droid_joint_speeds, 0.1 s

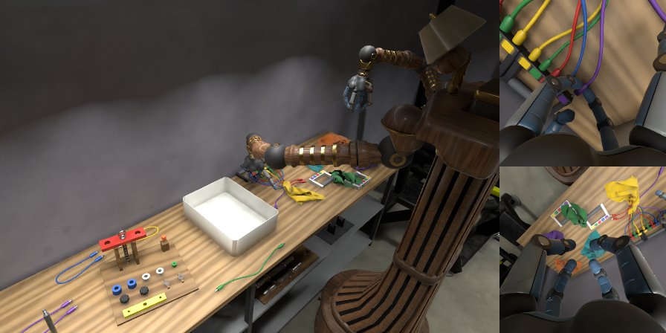R joints 58 103 -68 127 113 -99 65, 507 -213 486, 1 0 -100, 99 14 1, 44, tips 0 -32 178, 31 0 179, 0 31 178, -32 0 179. L joints 35 76 -104 69 89 -66 40, 806 206 44, 2 -15 -99, -100 -10 -1, 163, tips 0 148 155, 15 0 177, 0 -34 132, -13 0 177. Torso joints 398. Base. Camera -288 1387 1170, 58 -60 -54, -69 -72 5

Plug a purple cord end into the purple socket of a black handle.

[0.00, 0.00, 0.00, 0.00, 0.00, 0.00, 0.00, 0.78, 0.000, 0.000, 0.000, 0.000, 0.000, 0.000, 0.000, 0.000, 0.000, 0.000, 0.000, 0.000, -0.03, -0.08, -0.03, -0.08, -0.03, 0.06, -0.04, 0.17, 0.000, 0.000, 0.000, 0.000, 0.000, 0.000, 0.000, 0.000, 0.000, 0.000, 0.000, 0.000, -0.001, 0.000, 0.000, 0.00]
